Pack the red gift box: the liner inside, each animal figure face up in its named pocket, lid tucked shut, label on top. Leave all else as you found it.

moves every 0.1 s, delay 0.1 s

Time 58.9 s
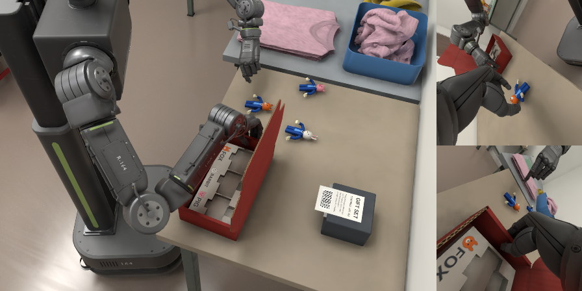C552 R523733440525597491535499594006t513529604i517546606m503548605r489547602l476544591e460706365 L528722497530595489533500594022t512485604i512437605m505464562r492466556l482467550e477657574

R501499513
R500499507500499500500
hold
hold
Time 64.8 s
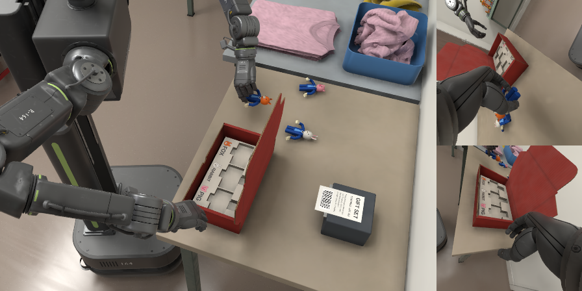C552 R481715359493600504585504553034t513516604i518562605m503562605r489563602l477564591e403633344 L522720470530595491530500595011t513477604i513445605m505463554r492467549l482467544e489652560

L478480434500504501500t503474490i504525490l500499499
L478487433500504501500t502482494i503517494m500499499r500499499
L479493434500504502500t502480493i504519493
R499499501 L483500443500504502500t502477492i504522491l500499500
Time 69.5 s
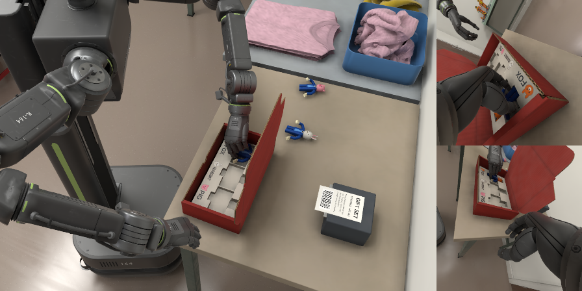C552 R478718353493600503586504552034t513516604i518562605m503562605r489563602l477564591e400635344 L515738433524597490538500593015t512480604i513442605m505462552r491464547l482465543e501663523

Lm500501505r500501503l500501502
Li500497500m500500505r500502505l500502504
Lm500500505r500500504l500500503
Lm500500504r500500502l500500502
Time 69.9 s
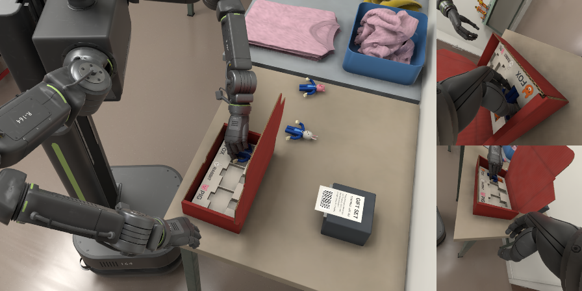C552 R478718353493600503586504552034t513516604i518562605m503562605r489563602l477564591e400635344 L516738433524597490538500593022t512484604i513436605m505463557r492465550l481466545e501663523

Lm500501504r500500502l501500501
Ll501500501
Lr500500502l500500501
L499498501r500500502l500500501
L499496501l500500501
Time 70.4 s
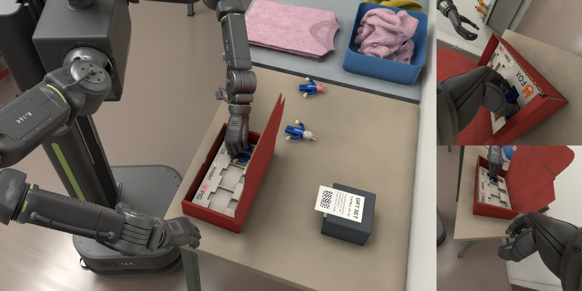C552 R478718353493600503586504552034t513516604i518562605m503562605r489563602l477564591e400635344 L515738433524597490538500593022t512485604i513436605m505464562r492466554l482466548e501663523

L496491502
L490484504
L487473506l500500501
L487462506
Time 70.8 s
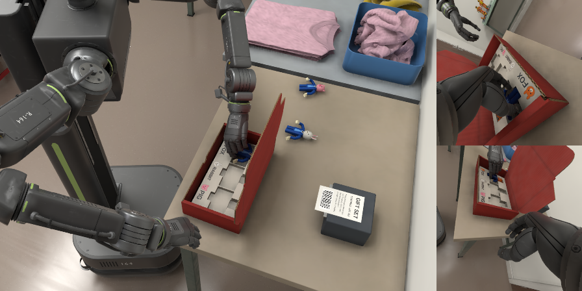C552 R478718353493600503586504552034t513516604i518562605m503562605r489563602l477564591e400635344 L515735433524597490538500593022t512485604i513436605m505464562r492466555l482466549e501660524

L497459512500501500500
L512463525l501501500
L527473537500502499500
L538482547499502498500
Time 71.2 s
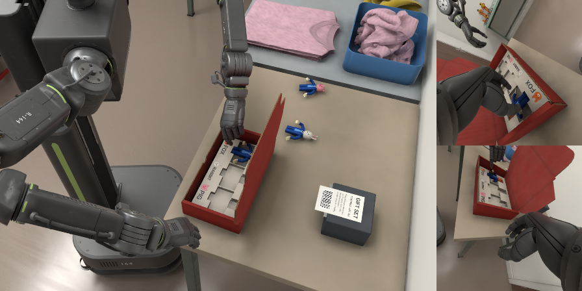C552 R478718353493600503586504552034t513516604i518562605m503562605r489563602l477564591e400635344 L513723437524597490538500592022t512485604i513436605m505464562r492466555l482467550e500652529

L544490550499502498500
L547495549499502498500
R499499501 L551498546499502498500
L554501542499502498500
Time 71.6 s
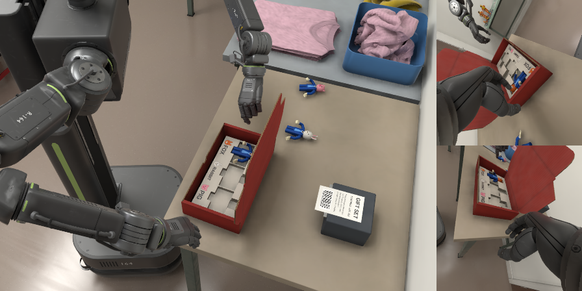C552 R478718353493600503586504552034t513516604i518562605m503562605r489563602l477564591e400635344 L527719452526596488540500591022t512485604i513436605m505464562r492466555l482467550e497656542

L557504537500502498500
L559507531500502497500
L556509523
L548509515500501497500
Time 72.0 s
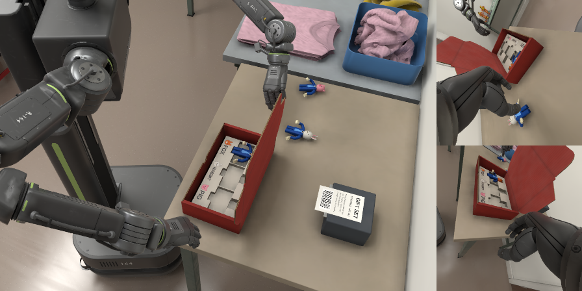C552 R478718353493600503586504552034t513516604i518562605m503562605r489563602l477564591e400635344 L546719465527595487543500590022t512485604i513436605m505464562r492466555l482467550e497662543

L534507508500501498500
hold
L507501501
hold
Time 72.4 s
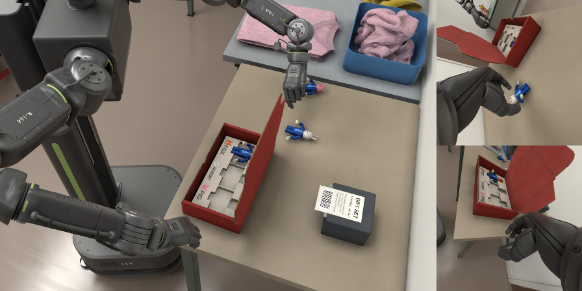C552 R478718353493600503586504552034t513516604i518562605m503562605r489563602l477564591e400634344 L559722469528595486544500590022t512485604i513436605m505464562r492466555l482467550e499666534

hold
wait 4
L499499500
hold
hold
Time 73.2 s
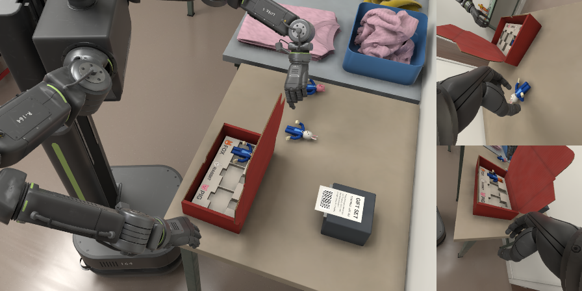C552 R478718353493600503586504552034t513516604i518562605m503562605r489563602l477564591e400634344 L560722469529595486544500590022t512485604i513436605m505464562r492466555l482467550e499666533

L495510492
L491521483499501500500
L488533474
L487537471499502499500
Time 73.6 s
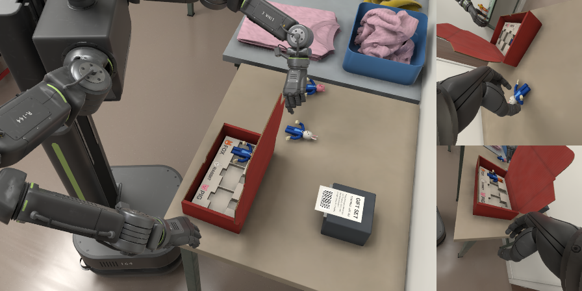C552 R478718353493600503586504552034t513516604i518562605m503562605r489563602l477564591e400634344 L559726465529595486544500590022t512485604i513436605m505464562r492466555l482467550e499668532

L490534476
L495528483
L499523491
L502519495
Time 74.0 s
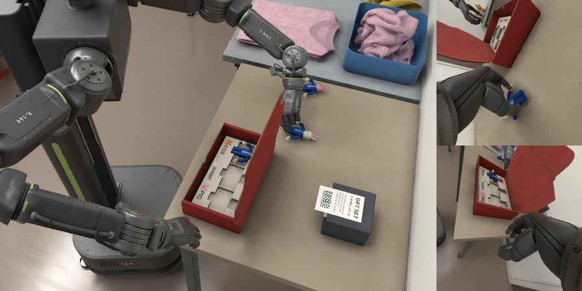C552 R478718353493600503586504552034t513516604i518562605m503562605r489563602l477564591e400634344 L556738457529594485546500589022t512485604i513436605m505464562r492466555l482467550e498674525

L502512498
hold
hold
hold
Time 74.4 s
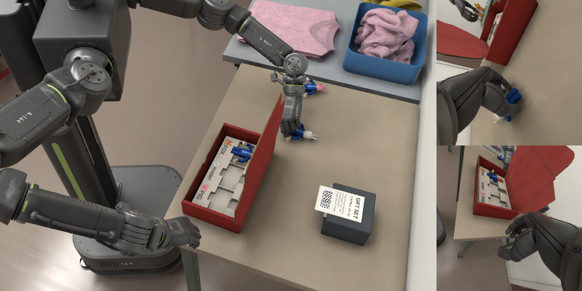C552 R478718353493600503586504552034t513516604i518562605m503562605r489563602l477564591e400634344 L557742456529594485546500589022t512485604i513436605m505464562r492466555l482467550e498678520

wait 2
Lt501497500i500503500
Lt501495500i500505500
hold
Lt500495500i500505500
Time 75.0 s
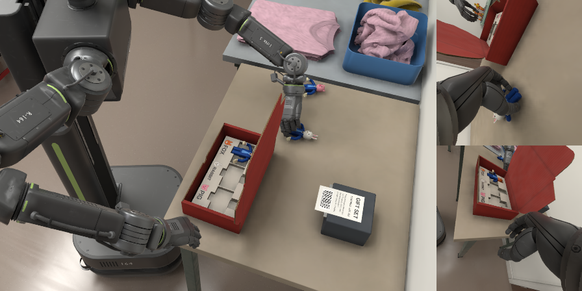C552 R478718353493600503586504552034t513516604i518562605m503562605r489563602l477564591e400634344 L557742456529594485546500589017t513482605i513440605m505464562r492466555l482467550e498678520

Lt500496500i500505500
Lt500496500i500505500
Lt500496499i500505499
Lt501485496i502516495m500500498r500500498l500500499
Lt502474490i504525489m500500497l500500498
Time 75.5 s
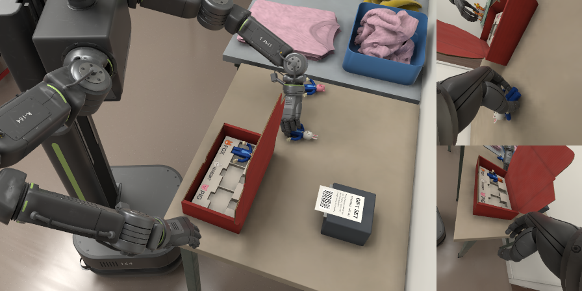C552 R478718353493600503586504552034t513516604i518562605m503562605r489563602l477564591e400634344 L557742456529594485546500589013t513479605i513443606m505464562r492466555l482467550e498678520

Lt503471488i505527487r500500498
Lt503471488i504528488m500500497r500500498l501500498
Lr500500498l501499498
Lm500500497r500500498
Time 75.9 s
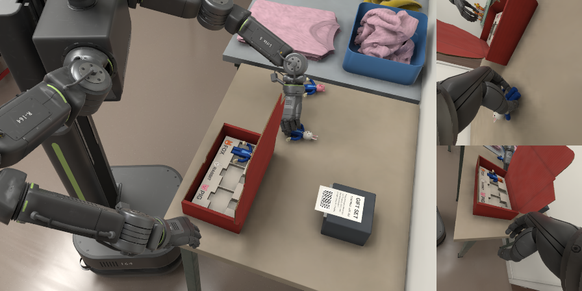C552 R478718353493600503586504552034t513516604i518562605m503562605r489563602l477564591e400634344 L557742456529594485546500589010t513477604i513445605m505464559r492466553l482467548e498678520

Li504528487r500500498l500500498
hold
Lt505472488m500500498r500500498l500500498
hold
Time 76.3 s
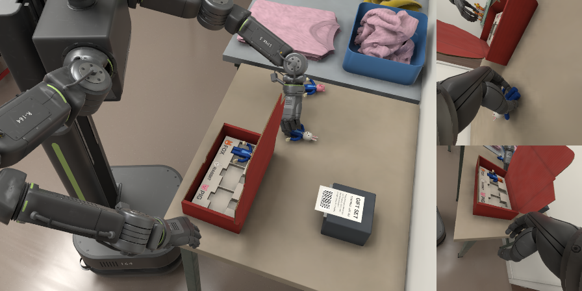C552 R478718353493600503586504552034t513516604i518562605m503562605r489563602l477564591e400634344 L557742456529594485546500589010t512477604i512445605m505464556r492466550l482467545e498678520

Lm500500498r500499498
hold
hold
L499497501m500499499r500499499l500499499
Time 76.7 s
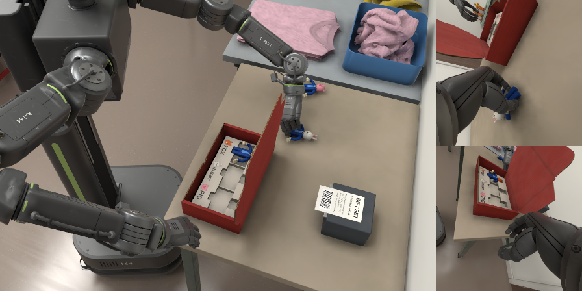C552 R478718353493600503586504552034t513516604i518562605m503562605r489563602l477564591e400634344 L557742456529594485546500589010t513477604i512445605m505464554r492465548l482467544e498678520

L499487501
L498474501
L495464502
L489460505
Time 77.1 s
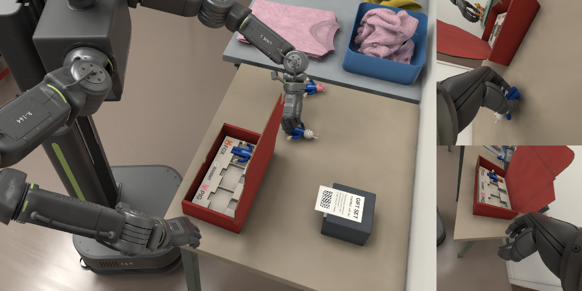C552 R478718353493600503586504552034t513516604i518562605m503562605r489563602l477564591e400634344 L557738456529594485546500589010t513477604i512445605m505463553r492465548l482466543e498676522

L473467511500499501500
L455477517
L441482519500498501500
L434482516500498502500
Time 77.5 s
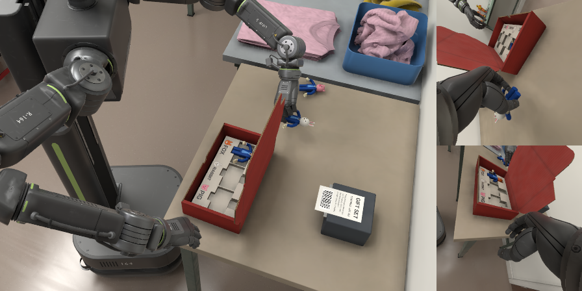C552 R478718353493600503586504552034t513516604i518562605m503562605r489563602l477564591e400634344 L550727459529594486545500589010t513477604i512445605m505463553r492465548l482466543e498668535

L433478506e489468538
L435475495500499502500
L440473480501499502500
L446474467501498502500
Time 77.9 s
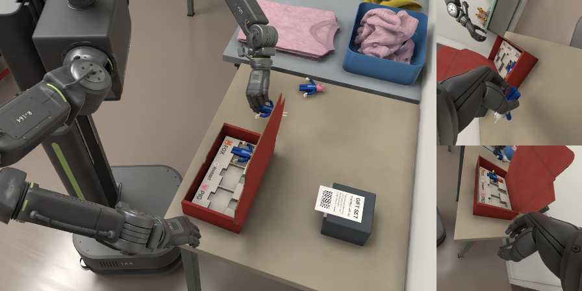C552 R478718353493600503586504552034t513516604i518562605m503562605r489563602l477564591e400634344 L529721462529595486543500590010t513477604i512445605m505463553r492465548l482466543e494658549

L455478454t502472488r499499499l500499500
L462484445500498502500
L470491439500498502500
L475497435500498502500
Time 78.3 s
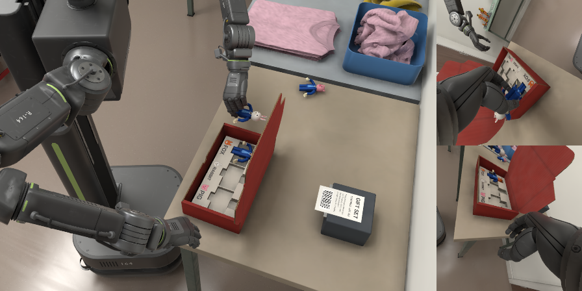C552 R478718353493600503586504552034t513516604i518562605m503562605r489563602l477564591e400634344 L514713448528595488541499591010t513477604i512445605m505463553r491464547l482465543e497646541

L479503434
L482507435500499501500
L486508444499499501500e502512444
L489508455e500517458
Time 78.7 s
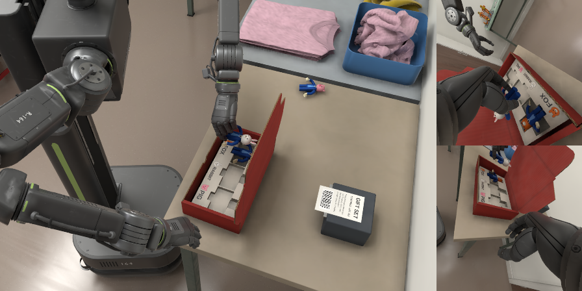C552 R478718353493600503586504552034t513516604i518562605m503562605r489563602l477564591e400634344 L507714426526596490539499592010t512477604i512445605m505463553r491464547l482465543e500643520

L494505473499499500500e500516475
L497502487
hold
L499500500
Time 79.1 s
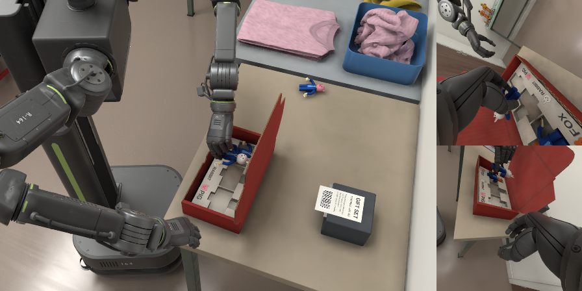C552 R478718353493600503586504552034t513516604i518562605m503562605r489563602l477564591e400634344 L504716415525596490538500593010t512477604i512445605m505463553r491464547l482465543e500647509

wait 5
L499499502
hold
hold
hold
